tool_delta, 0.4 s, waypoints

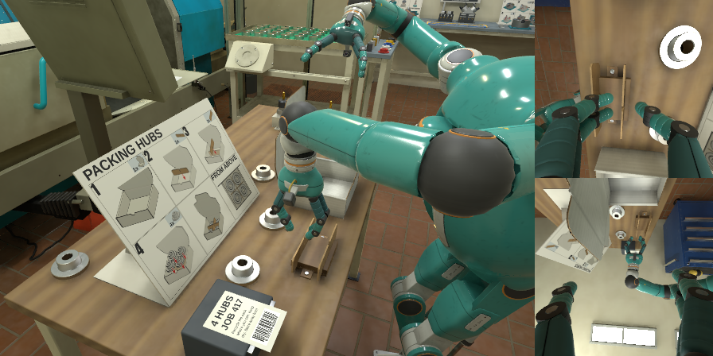R 167 208 895, -39 51 -77, 91 10 -40, 126, tips 0 -75 146, 12 74 147, -12 74 147. L 73 470 573, 6 100 -2, -92 6 40, 29, tips 0 24 146, 12 -22 147, -12 -22 147. Base. Camera 1422, 0 52 85, 100 -1 0

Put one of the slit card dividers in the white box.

R461537532491488477500 L500500499500500500501t500500500i500500500m500500500 B500500500
